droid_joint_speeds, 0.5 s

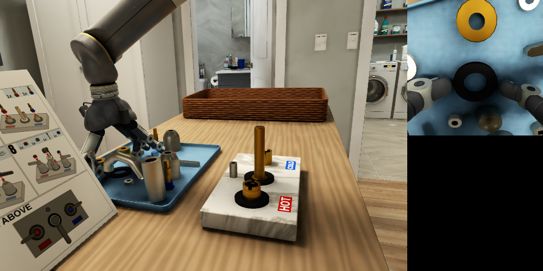R joints -6 65 -3 54 -20 72 86, 804 50 858, -1 -4 -100, -19 -98 4, 57, tips 0 -41 164, 30 122 159, 0 39 166, -30 123 159. Torso joints 778. Base. Camera 328 537 1117, 43 -86 -28, -90 -43 -5

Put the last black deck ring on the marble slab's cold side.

[0.00, 0.01, 0.00, 0.01, 0.01, -0.02, 0.01, 0.69, 0.000, 0.008, -0.008, 0.000, 0.000, 0.000, 0.000, -0.009, -0.012, 0.000, 0.000, 0.000, 0.000, 0.000, 0.000, 0.000]
